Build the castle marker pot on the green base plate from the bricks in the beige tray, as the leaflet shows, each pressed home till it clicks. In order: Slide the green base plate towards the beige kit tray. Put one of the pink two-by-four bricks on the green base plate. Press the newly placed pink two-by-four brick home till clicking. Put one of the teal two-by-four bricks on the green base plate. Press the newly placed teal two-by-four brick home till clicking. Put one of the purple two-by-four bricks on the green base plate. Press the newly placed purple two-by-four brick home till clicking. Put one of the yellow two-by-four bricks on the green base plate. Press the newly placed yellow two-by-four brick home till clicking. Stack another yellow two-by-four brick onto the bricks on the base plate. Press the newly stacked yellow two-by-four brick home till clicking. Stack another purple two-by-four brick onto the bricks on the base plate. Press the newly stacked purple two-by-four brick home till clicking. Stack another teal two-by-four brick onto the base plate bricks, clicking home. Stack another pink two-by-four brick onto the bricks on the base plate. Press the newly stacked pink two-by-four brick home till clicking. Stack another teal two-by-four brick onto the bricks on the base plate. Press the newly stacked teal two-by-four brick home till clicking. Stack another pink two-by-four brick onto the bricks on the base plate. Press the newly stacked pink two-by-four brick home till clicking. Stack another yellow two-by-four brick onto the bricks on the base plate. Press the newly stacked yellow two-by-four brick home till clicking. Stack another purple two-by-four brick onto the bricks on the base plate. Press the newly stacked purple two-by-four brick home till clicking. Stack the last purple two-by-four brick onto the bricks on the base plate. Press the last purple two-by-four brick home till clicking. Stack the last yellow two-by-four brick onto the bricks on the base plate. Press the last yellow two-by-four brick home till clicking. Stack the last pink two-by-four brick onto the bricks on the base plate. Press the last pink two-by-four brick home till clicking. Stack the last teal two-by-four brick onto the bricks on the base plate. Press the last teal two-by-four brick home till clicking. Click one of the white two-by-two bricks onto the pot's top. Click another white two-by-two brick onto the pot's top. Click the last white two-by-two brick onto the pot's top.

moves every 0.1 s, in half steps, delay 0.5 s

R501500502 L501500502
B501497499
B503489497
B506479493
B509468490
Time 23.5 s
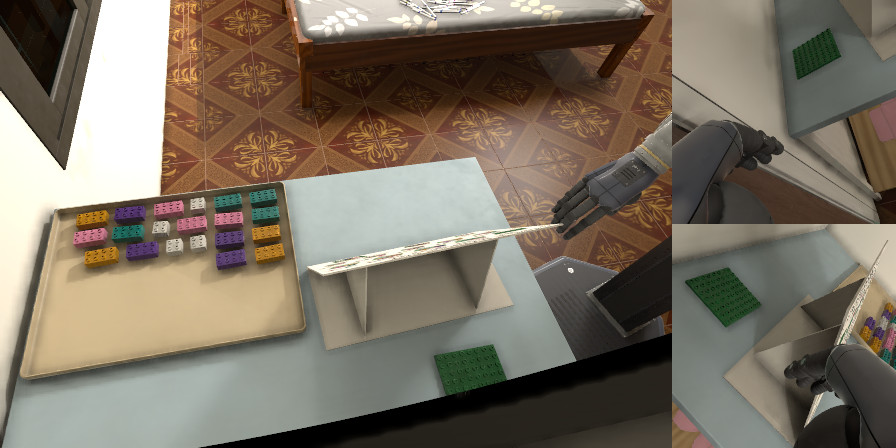C557 R627663352500600500410500456096t515488623i521606624m504606625r487607622l472604602e696657408 L685660310500600500590500544096t515512623i521394624m504394625r487393622l472396602e778645321

B511459487
B513451484
B514445482
B516440481
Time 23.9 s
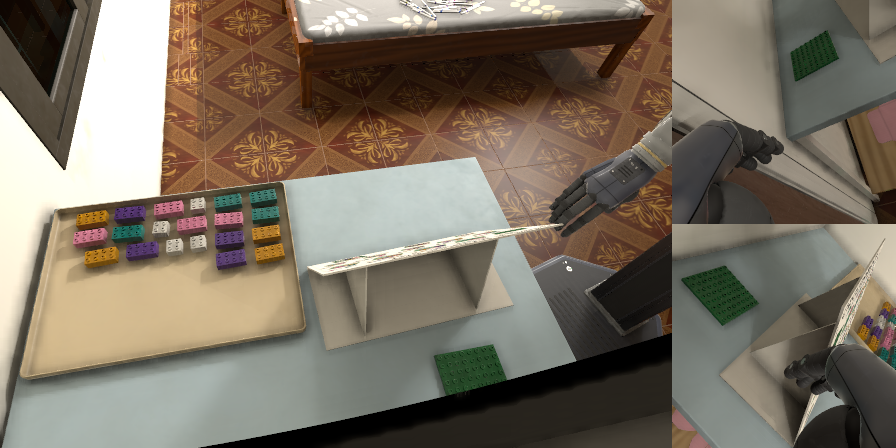C557 R625663355500600500410500457096t515488623i521606624m504606625r487607622l472604602e694657410 L683660312500600501590500543096t515512623i521394624m504394625r487393622l472396602e776645322

B516437480
R501498502 L501498502 B516436479
B516437479
B516439480
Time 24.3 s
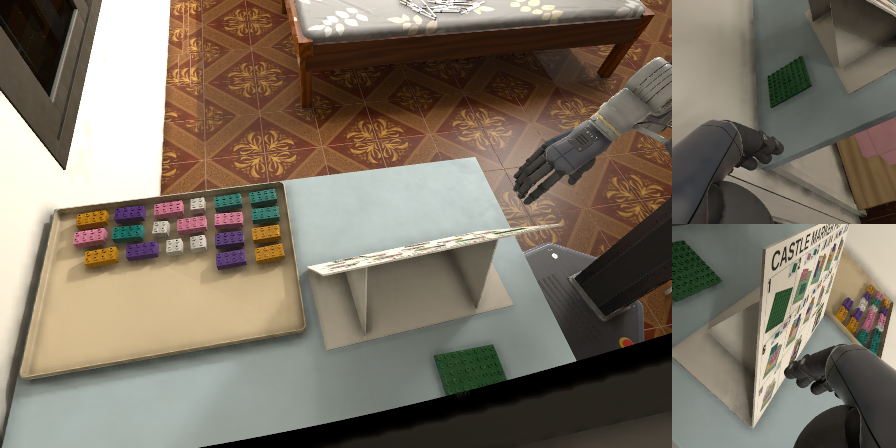C557 R613663372500600500408500460096t515488623i521606624m504606625r487607622l472604602e685657425 L670660327500600500592500540096t515512623i521394624m504394625r487393622l472396602e763645333

B515444482
B513450484
B511458487
B509467489
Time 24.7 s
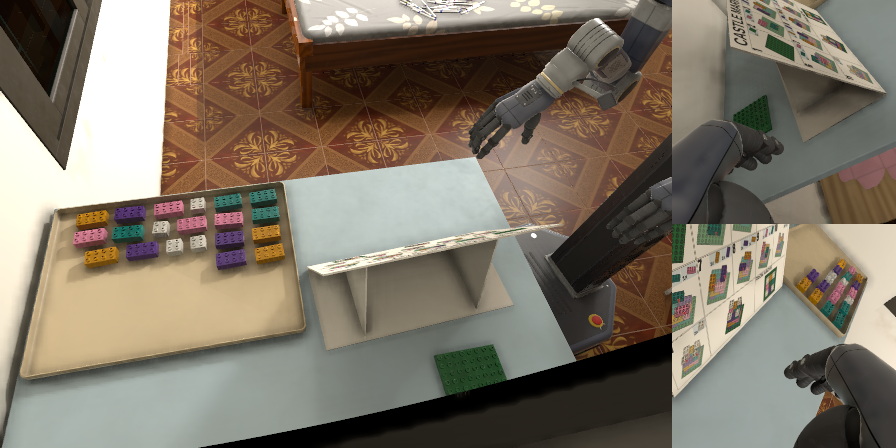C557 R594663405500600500406500467096t515488623i521606624m504606625r487607622l472604602e670657449 L647660356500600500594500533096t515512623i521394624m504394625r487393622l472396602e743645353

B507477492
B504487496
hold
hold
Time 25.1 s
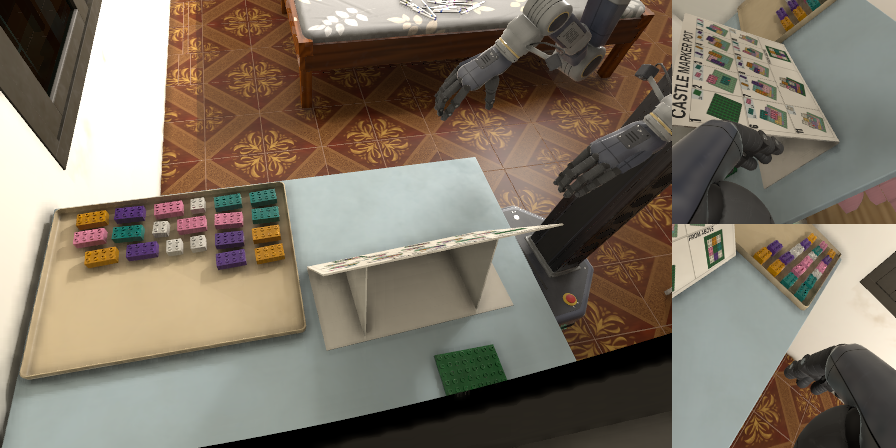C557 R580663431500600500404500472096t515488623i521606624m504606625r487607622l472604602e659657472 L630660380500600500596500528096t515512623i521394624m504394625r487393622l472396602e726645373

hold
hold
hold
hold
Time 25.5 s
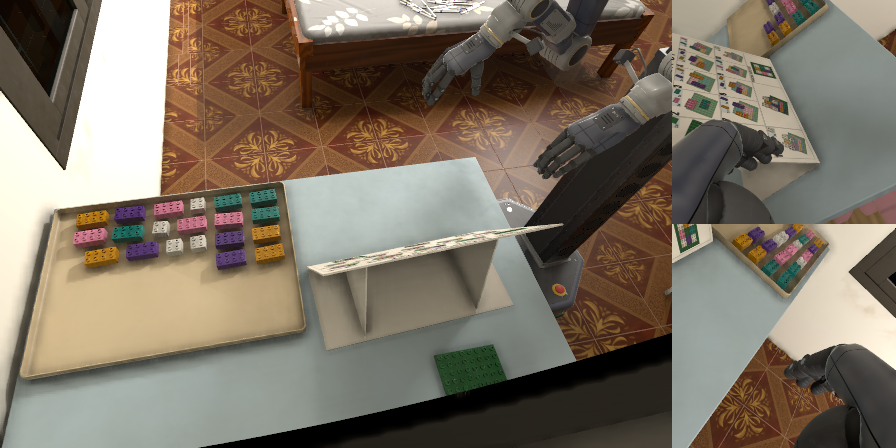C557 R575663441500600500404500473096t515488623i521606624m504606625r487607622l472604602e654657482 L625660389500600500596500526096t515512623i521394624m504394625r487393622l472396602e719645381

hold
hold
hold
R503502500 L503504500
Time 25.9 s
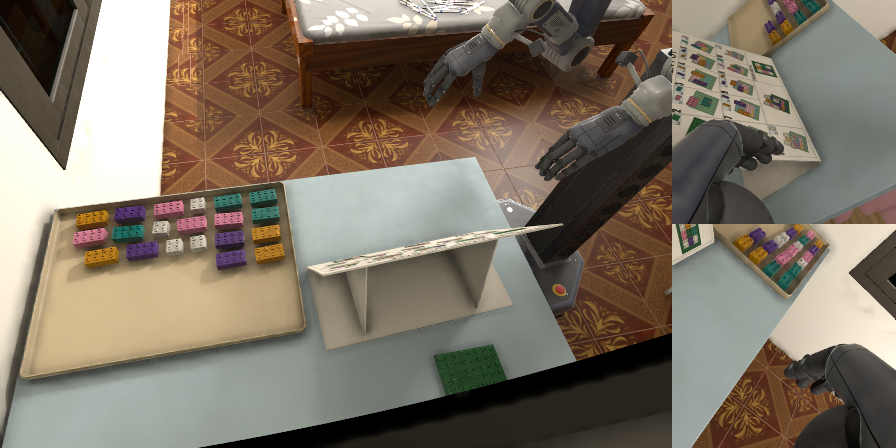C557 R576663440500600500404500473096t515488623i521606624m504606625r487607622l472604602e654657482 L625660388500600500596500527096t515512623i521394624m504394625r487393622l472396602e719645381

R501516502e500516500 L501516502e500516500
R501532502e499534498 L501532502e497536500
R501542502e500544500 L503542500e500544500
R500542500e500542500 L502542499e500542500
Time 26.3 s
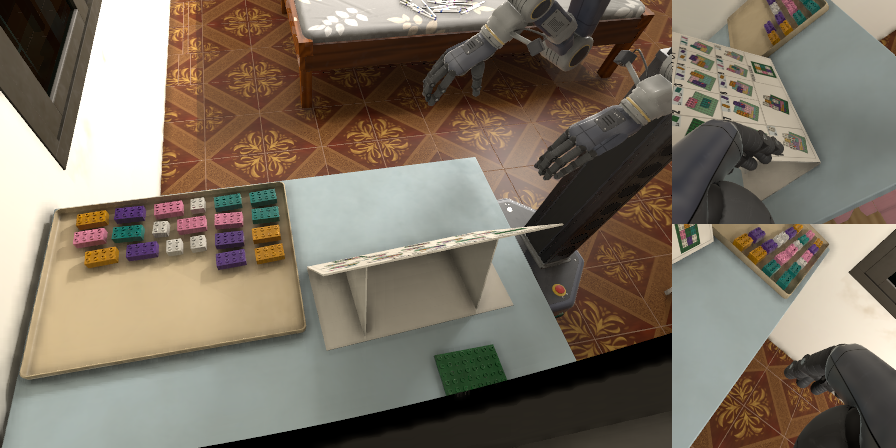C557 R576663440500600500404500473096t515488623i521606624m504606625r487607622l472604602e654657482 L625660388500600500596500527096t515512623i521394624m504394625r487393622l472396602e718645381

R502538499e497542500 L500536500e496544501
R502522499e496528498 L501524502e494532499
hold
R501500502
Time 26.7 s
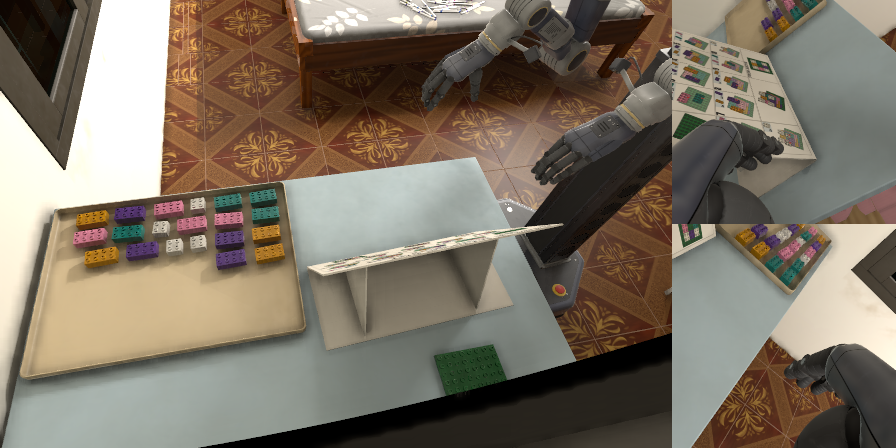C557 R576668440500600500404500473096t515488623i521606624m504606625r487607622l472604602e654661483 L625666388500600500596500527096t515512623i521394624m504394625r487393622l472396602e719648381

hold
L503500500
hold
R501500504 L501502494
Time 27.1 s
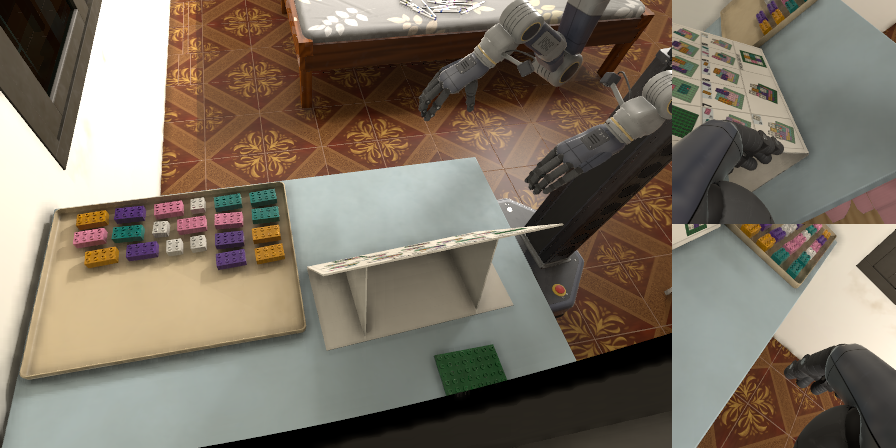C557 R576675440500600500404500473096t515488623i521606624m504606625r487607622l472604602e653669482 L625672388500600500596500527096t515512623i521394624m504394625r487393622l472396602e718657381

R499500508 L502512480
R497498513 L503522463500502500500
R497498515 L502532446
R497500518 L503536429500502500500
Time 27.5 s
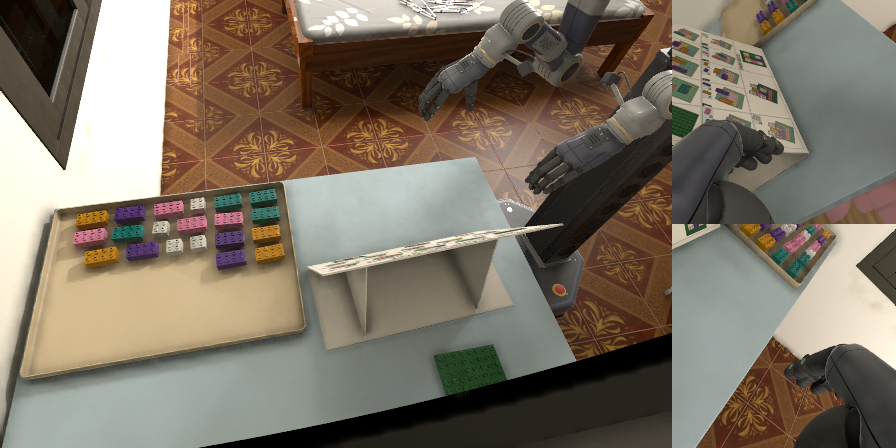C557 R576675440500600500404500473096t515488623i521606624m504606625r487607622l472604602e654669482 L625672388500600500596500527096t515512623i521394624m504394625r487393622l472396602e719657381

R495500519 L506540414500502500500
R495498522 L507536403
R494498524 L511530397500500500500
R493500526 L512522396500502500500
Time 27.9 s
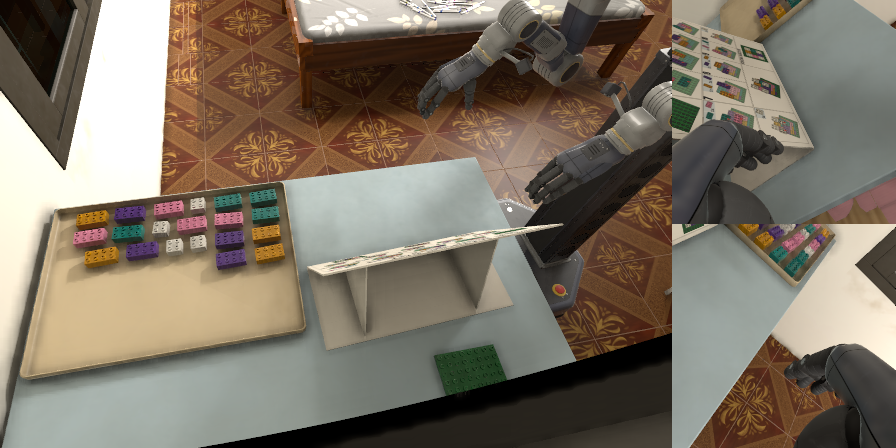C557 R575675442500600500404500473096t515488623i521606624m504606625r487607622l472604602e654669482 L625676382501600500597499525096t515512623i521394624m504394625r487393622l472396602e722654383

R493500526 L515516396
R495498528 L515510396
R492498530 L515508393499502498500
R492500530 L512508393
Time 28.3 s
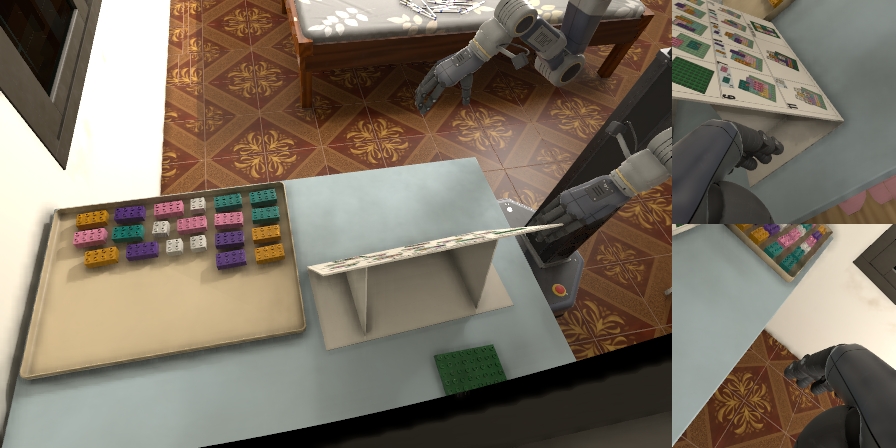C557 R574675447500600500404500473096t515488623i521606624m504606625r487607622l472604602e655669482 L626684363501600501597499524096t515512623i521394624m504394625r487393622l472396602e723653388

R491500533 L502508394
R493500532 L488508398497502500500
R492500530 L471510409499502498500
R492500530 L458508418e339494457
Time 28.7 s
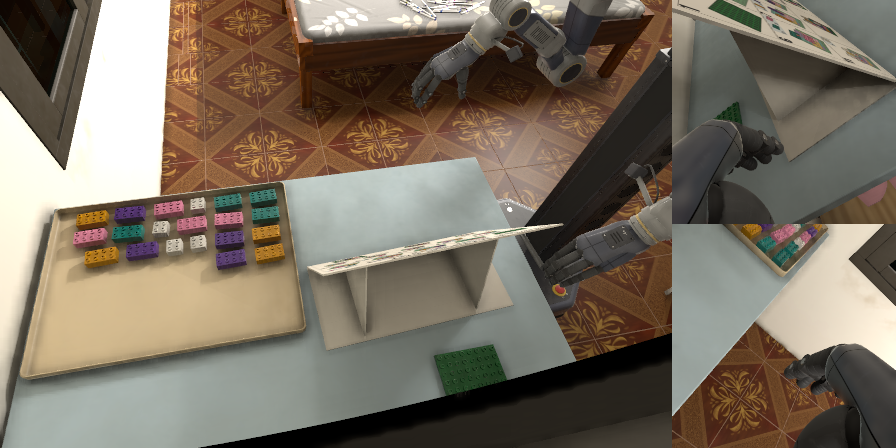C557 R573675453500600500404500473096t515488623i521606624m504606625r487607622l472604602e656669482 L628687340501600501597499523096t515512623i521394624m504394625r487393622l472396602e713659388

R491500533 L438508426499502498500
R494498534 L425508435
R494498534 L411508452
R491500533 L404508463496502498500
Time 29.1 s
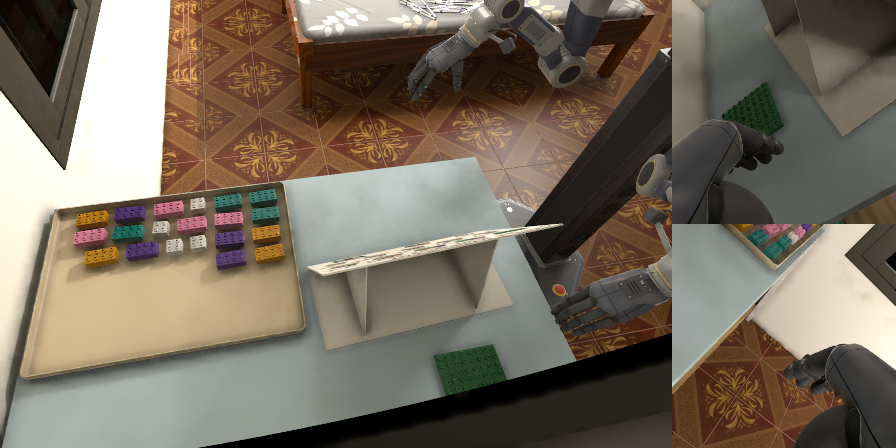C557 R571675460500600500404500473096t515488623i521606624m504606625r487607622l472604602e656669481 L627690317501600501598499521096t515512623i521394624m504394625r487393622l472396602e684669384

R491500533 L401510468
R493500532 L403512472
R494498531 L415514477498500501500e454470476
R493498529 L432516484498502501500
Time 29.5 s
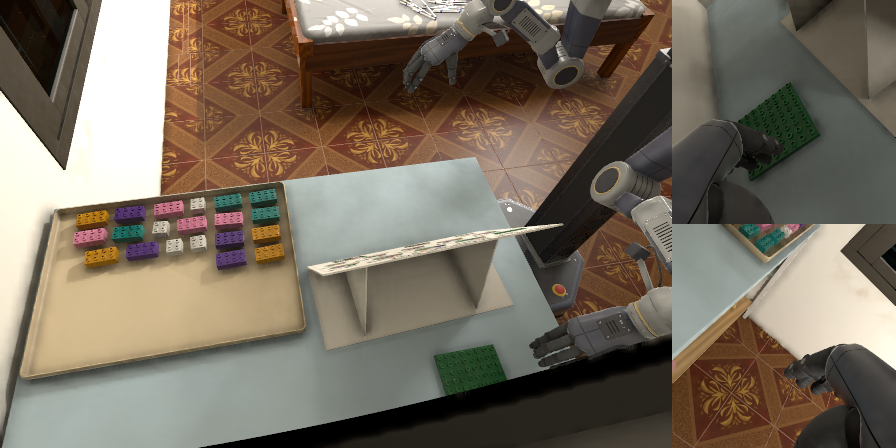C557 R569675466500600500404500473096t515488623i521606624m504606625r487607622l472604602e655669480 L612692302502600502598498520096t515512623i521394624m504394625r487393622l472396602e654665374

R495500528 L454518489
R496500527 L476518494
R496498524 L490514498
R497498521 L498510501
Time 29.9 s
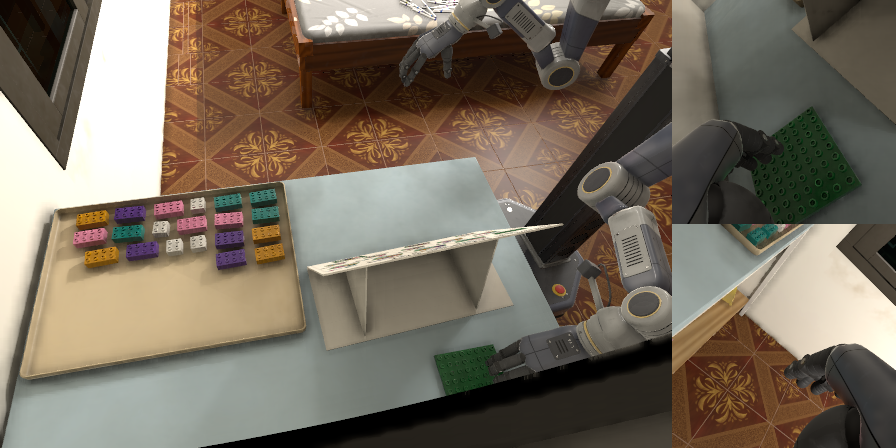C557 R567675473500600500404500473096t515488623i521606624m504606625r487607622l472604602e653669479 L590695296502600501598497518096t515512623i521394624m504394625r487393622l472396602e641659367

R495500519 L501506502
R495500519 L501504502
R496500517 L503502500
R497498513
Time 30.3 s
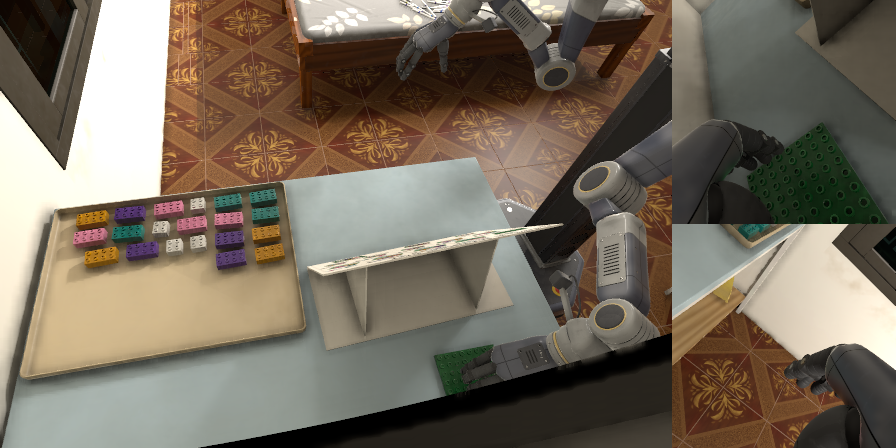C557 R565675479500600500404500473096t515488623i521606624m504606625r487607622l472604602e651669479 L581698293502600501598498518096t515512623i521394624m504394625r487393622l472396602e636655364

R501498507 L501500502
hold
hold
hold
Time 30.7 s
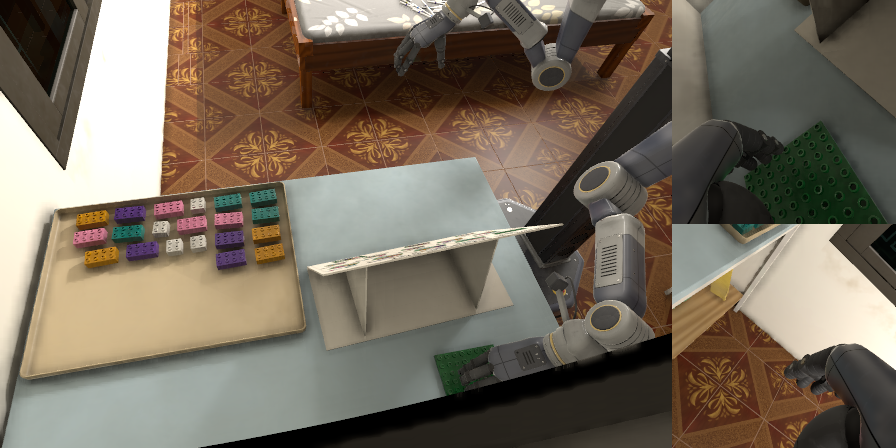C557 R564675483500600500404500473096t515488623i521606624m504606625r487607622l472604602e648669478 L581700293502600501598498518096t515512623i521394624m504394625r487393622l472396602e636655364

hold
L504498502
L504496502
hold
L501498502
hold
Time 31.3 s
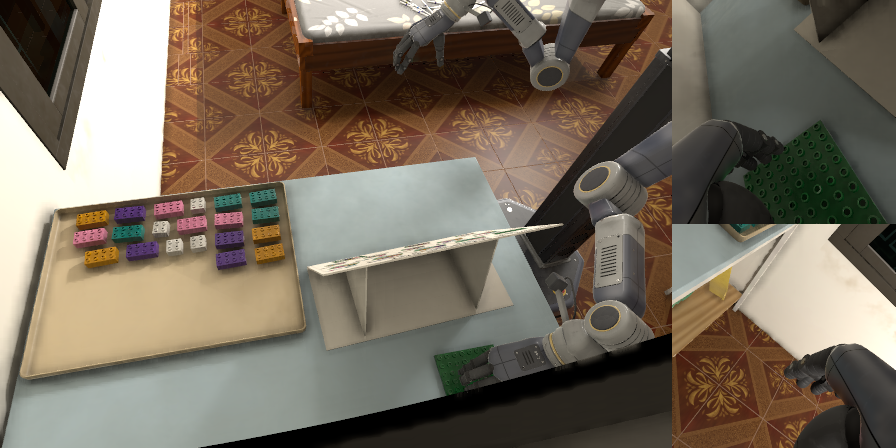C557 R564675484500600500404500473096t515488623i521606624m504606625r487607622l472604602e647669478 L581700293502600501598498518096t515512623i521394624m504394625r487393622l472396602e636655364

hold
L503514503
L503528503499498498500
L503530503
L501526502500500500500
L503520500
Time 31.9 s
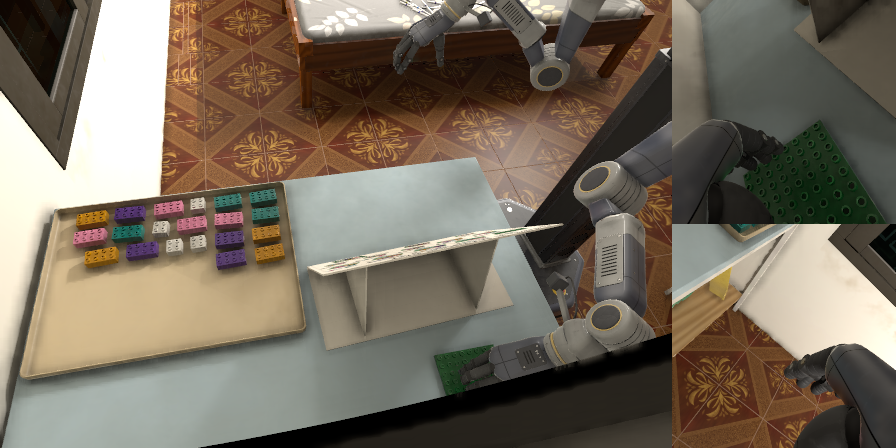C557 R564675484500600500404500473096t515488623i521606624m504606625r487607622l472604602e647669478 L581700293502600501598498518096t515512623i521394624m504394625r487393622l472396602e637655364

L504514502
L509506505
L518500509
L530500514
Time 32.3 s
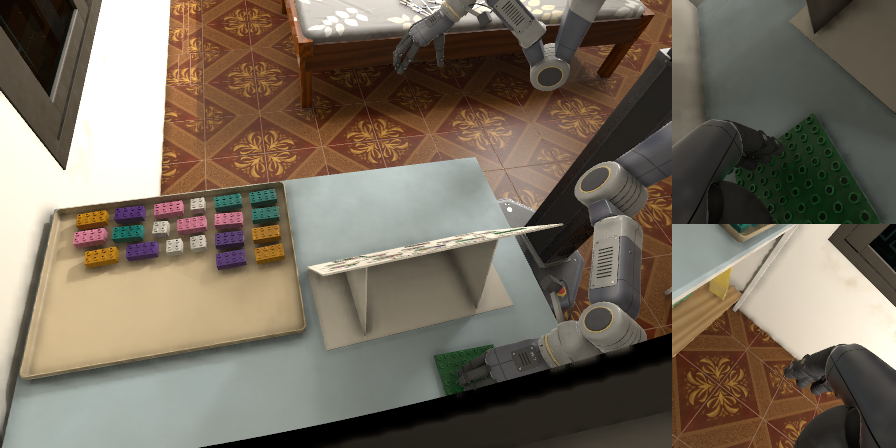C557 R564675484500600500404500473096t515488623i521606624m504606625r487607622l472604602e647669478 L581705294503600500598497519096t515512623i521394624m504394625r487393622l472396602e638656365

L541500518
L555500522
L563500525
L568498529e541522531
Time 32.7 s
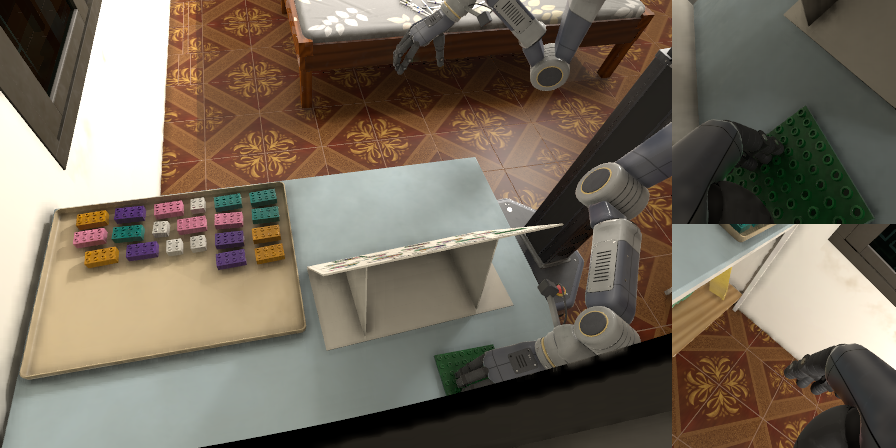C557 R564675484500600500404500473096t515488623i521606624m504606625r487607622l472604602e647669478 L582708294503600500598497518096t515512623i521394624m504393625r487393622l472396602e639657365

L571500532
L571500532
L573500531
L573500531
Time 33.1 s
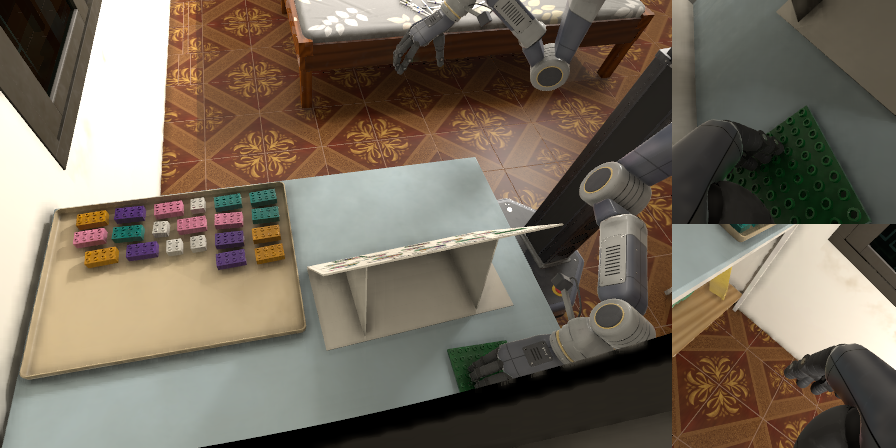C557 R564675484500600500404500473096t515488623i521606624m504606625r487607622l472604602e647669478 L591708297502600500598498519096t515512623i521394624m504393625r487393622l472396602e645661369

L571500529
L568500529m500501500
L562500527
L552500522
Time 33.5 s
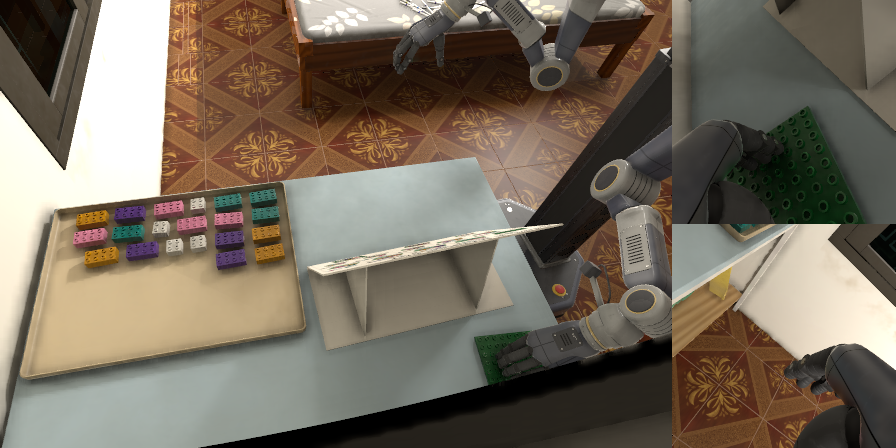C557 R564675484500600500404500473096t515488623i521606624m504606625r487607622l472604602e647669478 L606708304502600500598498518096t515512623i521394624m504393625r487393622l472396602e656666376

L541500518
L530500514
L521500509
L511500504
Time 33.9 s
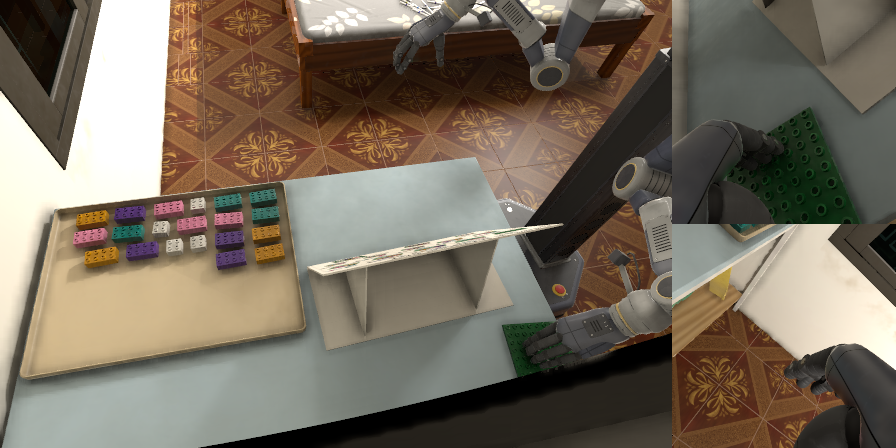C557 R564675484500600500404500473096t515488623i521606624m504606625r487607622l472604602e647669478 L621708310502600500598498518096t515512623i521394624m504393625r487393622l472396602e673669382

hold
hold
hold
R504498502
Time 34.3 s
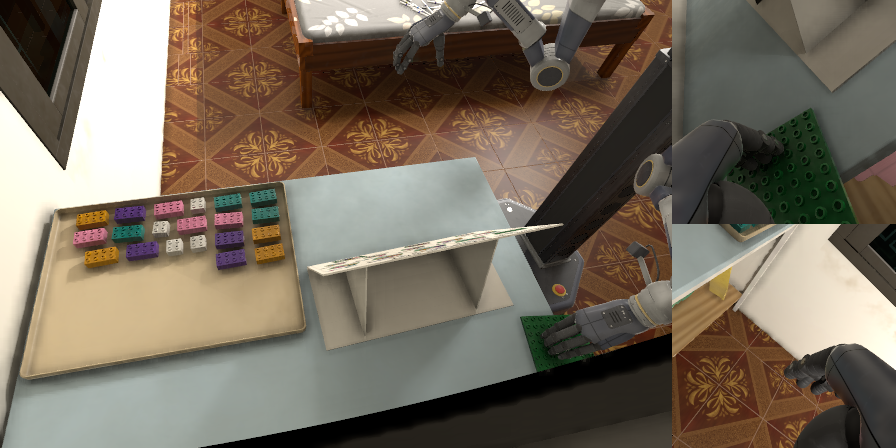C557 R564675484500600500404500473096t515488623i521606624m504606625r487607622l472604602e647669478 L630708314502600500598498518096t515512623i521394624m504394625r487393622l472396602e684669385

hold
L503502500
Lm500500501
hold
hold
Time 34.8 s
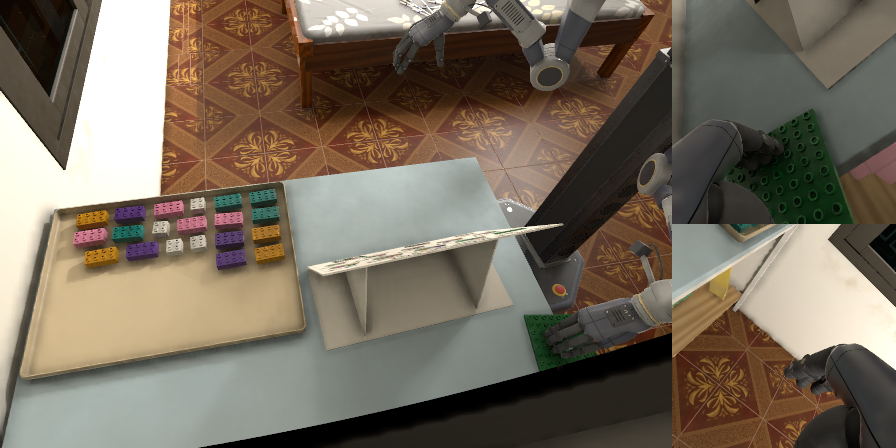C557 R564675484500600500404500473096t515488623i521606624m504606625r487607622l472604602e647669478 L631708314503600500598497518096t515512623i521394624m504394625r487393622l472396602e685668385

R500500500 L501502507
L500502516
L500502528
L500502537m501501500
L497502549502496499500
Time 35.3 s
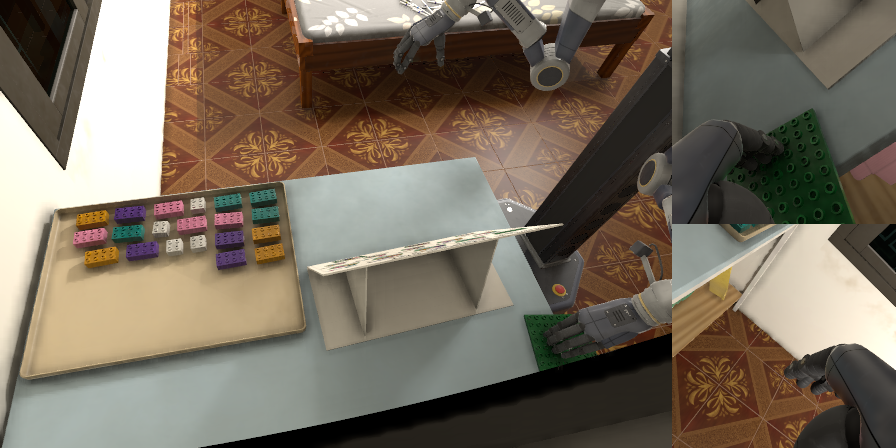C557 R564675485500600500404500473096t515488623i521606624m504606625r487607622l472604602e647669478 L632708314502600500598498518096t515512623i521394624m504393625r487393622l472396602e685668385

L492504559502492499500m501502500
L488504567502488499500
L485502572502488499500
L485502575502490499500
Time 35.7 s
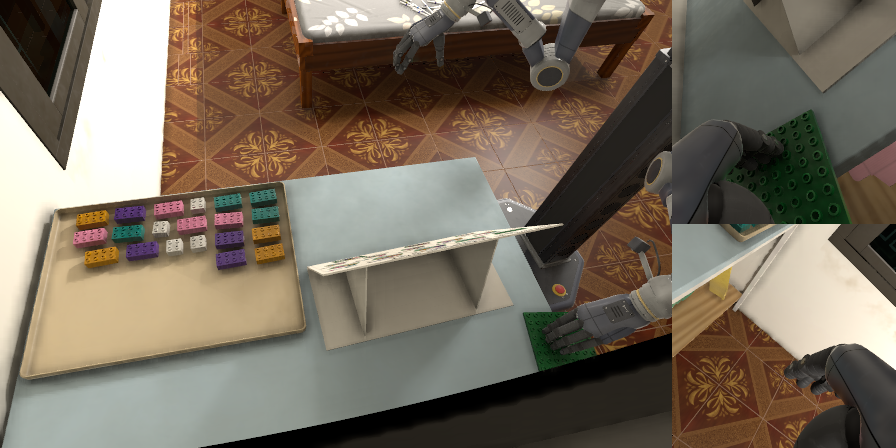C557 R564675484500600500404500473096t515488623i521606624m504606625r487607622l472604602e647669478 L631708317502600500598498519096t515512623i521394624m503393626r487393622l472396602e691668386

L485502575502492499500m501502500
L485502572
L488502570
L488502570m501502501
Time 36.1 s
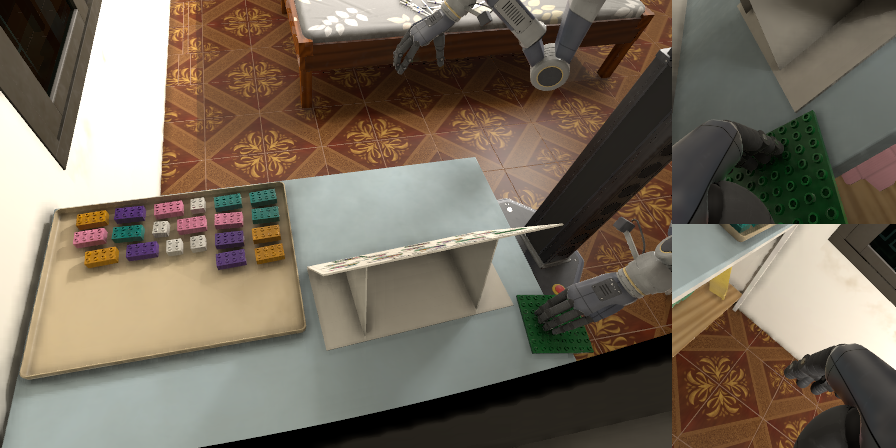C557 R564675485500600500404500473096t515488623i521606624m504606625r487607622l472604602e647669478 L630708328502600500597498524096t515512623i521394624m503393625r487393622l472396602e705663389

L487502568
L487502568
L487502568
L487502568
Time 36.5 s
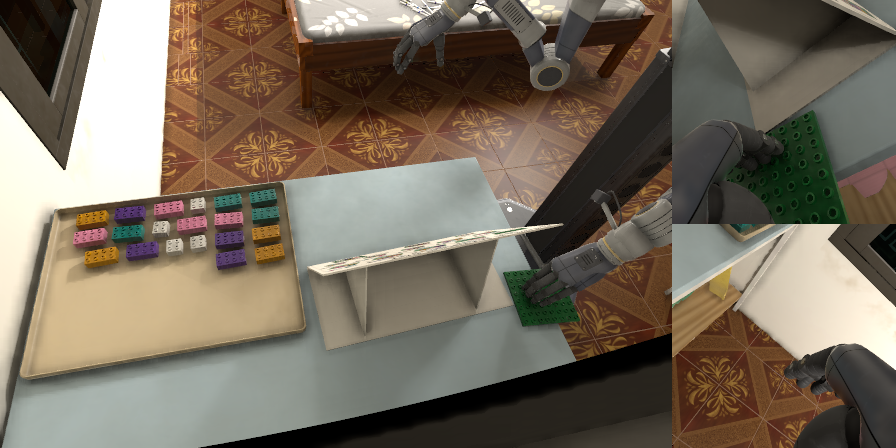C557 R564675485500600500404500473096t515488623i521606624m504606625r487607622l472604602e647669478 L626708344502600500595498530096t515512623i521394624m504394625r487393622l472396602e715657392

L487502568
L487502568m501501500
L487502568
L487504568m501500500
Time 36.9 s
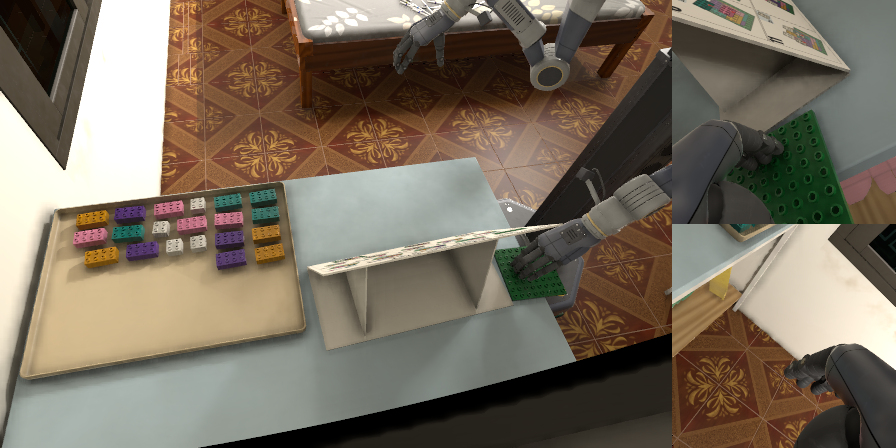C557 R564675485500600500404500473096t515488623i521606624m504606625r487607622l472604602e647669478 L623708359502600500595498530096t515512623i521394624m504394625r487393622l472396602e719654394

L488502567
L488502567
L486502567
L486502567
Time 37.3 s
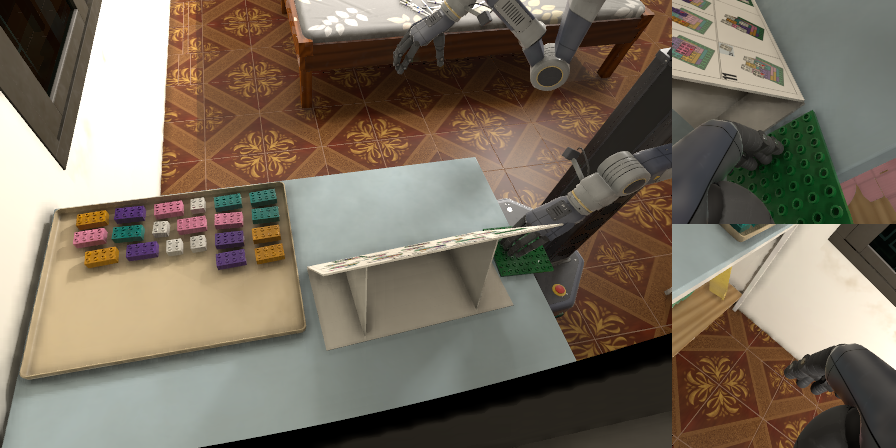C557 R564675485500600500404500473096t515488623i521606624m504606625r487607622l472604602e647669478 L620708373502600500595498530096t515512623i521394624m504394625r487393622l472396602e720653396

L486502567
L486502567m500501501
L481502565
L471502558
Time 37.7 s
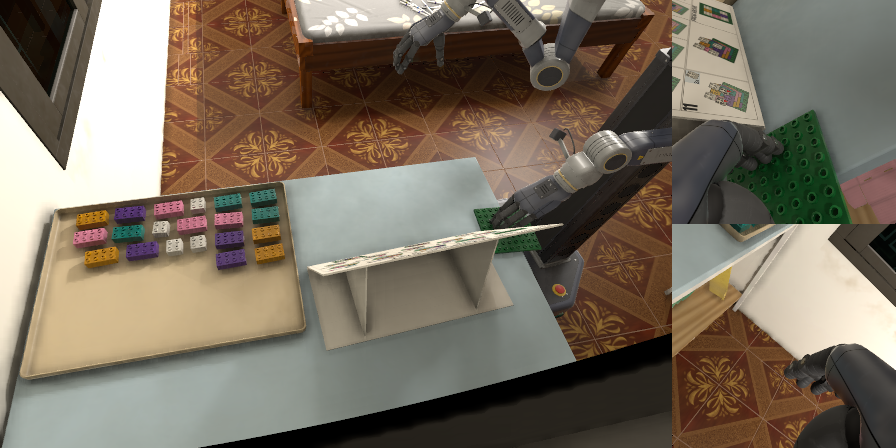C557 R564675485500600500404500473096t515488623i521606624m504606625r487607622l472604602e647669478 L618708388502600500595498530096t515512623i521394624m505394625r487393622l472396602e720653398

L460502549e449528498
L449502532502504499500
L442504518502506499500
L440504503502506499500m500499500
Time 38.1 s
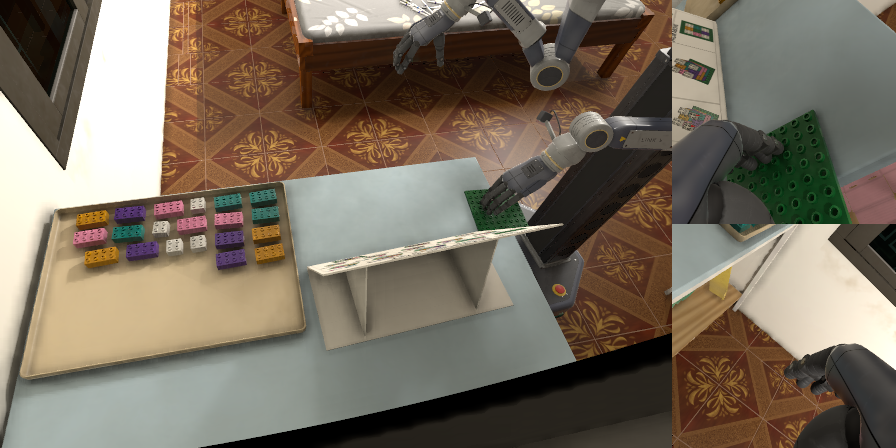C557 R564675485500600500404500473096t515488623i521606624m504606625r487607622l472604602e647669478 L614708402502600500595498530096t515512623i521394624m505393625r487393622l472396602e716655399

L444502492502506499500
L450502487502506499500
L460504487m500498500
L471504490502504499500
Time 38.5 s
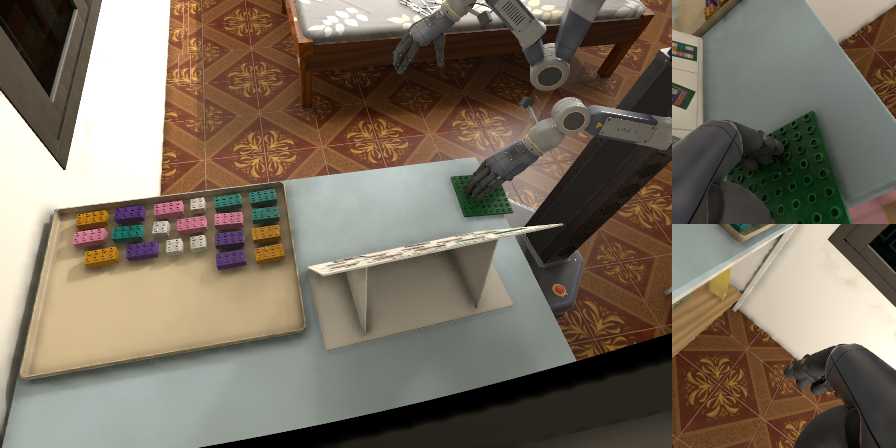C557 R564675485500600500404500473096t515488623i521606624m504606625r487607622l472604602e647669478 L606708413502600500596498529096t515512623i521394624m504395626r487393622l472396602e705661399

L479504494m500498500
L489504496
Lm500497500
hold
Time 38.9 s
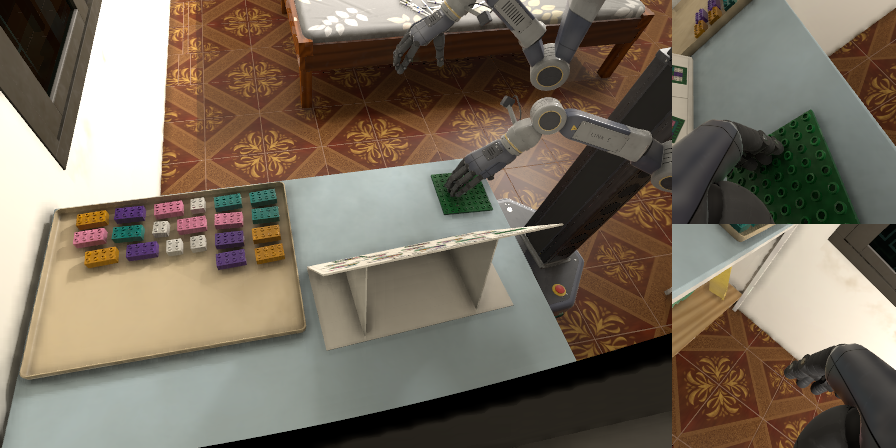C557 R564675485500600500404500473096t515488623i521606624m504606625r487607622l472604602e647669478 L593708413503600500597497525096t515512623i521394624m504395626r487393622l472396602e690667390

hold
L501504486502510499500
L497504474502520499500m500496500
L489504462500522497500e487506451
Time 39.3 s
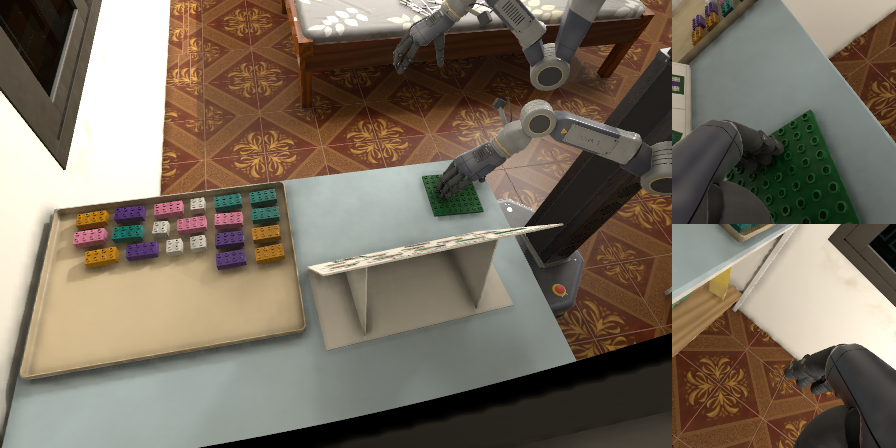C557 R564675485500600500404500473096t515488623i521606624m504606625r487607622l472604602e647669478 L588708411502600500597498524096t515512623i521394624m504395625r487393622l472396602e686668391

L483502457500522497500e483502454
L475502461502522499500m499500500e460498411
L468502464502520499500m499501500
L454504470502514499500m499501500
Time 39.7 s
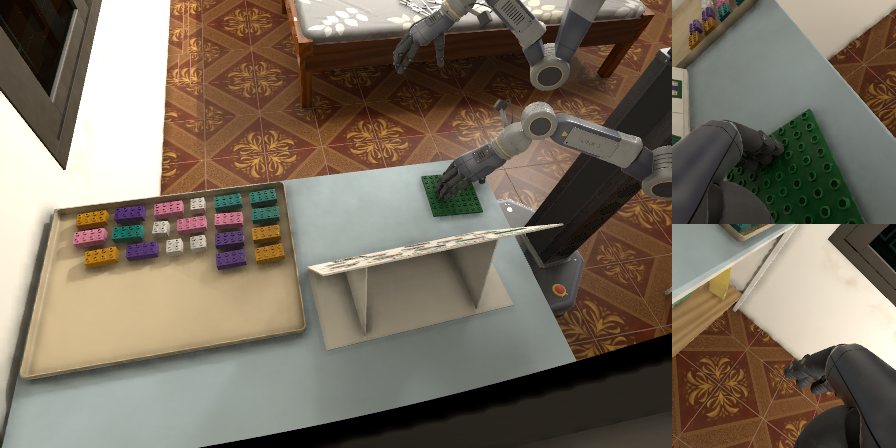C557 R564675485500600500404500473096t515488623i521606624m504606625r487607622l472604602e647669478 L588708410502600500598498519096t515512623i521394624m504393625r487393622l472396602e686668387

L440502478m499502500
L426500486
L417500491m500501501
L413498492502498499500m500500501
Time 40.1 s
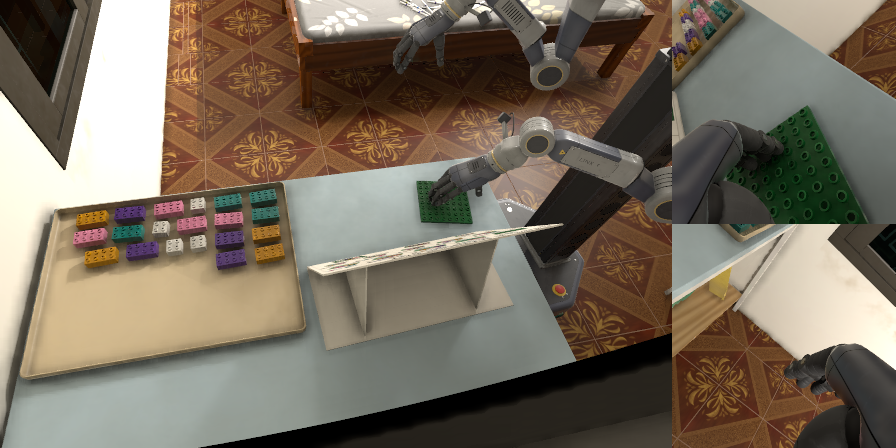C557 R564675485500600500404500473096t515488623i521606624m504606625r487607622l472604602e647669478 L583708402502600499600498502096t515512623i521394624m504391625r487393622l472396602e680669373

L411500494502494499500
L411500496500492500500e409456498
L414500497500492500500
L418502496503492500500
